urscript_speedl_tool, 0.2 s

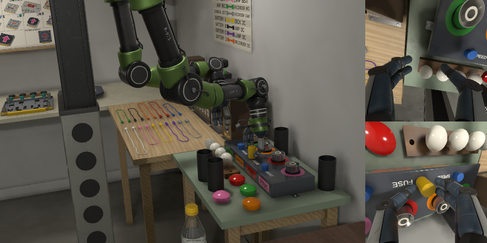R 222 620 1583, -13 93 35, -32 -38 87, 34, tips 0 -26 145, 12 25 146, -12 25 147. L 128 586 1799, 1 100 0, 37 0 -93, 57, tips 0 37 146, 12 -36 146, -12 -36 147. Base. Camera 713, -2 30 95, 100 6 0

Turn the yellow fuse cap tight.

speedl(in_tool([-0.003, 0.000, 0.002, -0.01, 0.52, -1.36]), a=5) # right
rq_move(187) # right
set_thumb([0.000, 0.000, 0.000]) # right
set_index([0.000, 0.000, 0.000]) # right
set_middle([0.000, 0.000, 0.000]) # right
speedl(in_tool([0.000, 0.000, 0.000, 0.00, 0.00, 0.00]), a=5) # left
rq_move(139) # left
set_thumb([0.000, 0.000, 0.000]) # left
set_index([0.000, 0.000, 0.000]) # left
set_middle([0.000, 0.000, 0.000]) # left
set_base([0.000, 0.000, 0.00])
